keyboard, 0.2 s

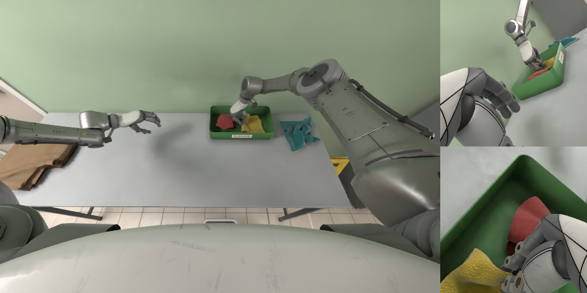R 127 649 583, 41 91 0, -91 41 0, 1, tips 16 36 135, 26 53 135, 6 55 137, -11 52 132. L -338 576 478, 41 88 22, -78 47 -42, 49, tips 13 -18 134, 25 -83 135, 7 -83 135, -12 -85 132. Base. Head 0 57. Camera 1494, 0 84 54, 100 0 0

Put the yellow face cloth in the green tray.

R> d1 s1 x1
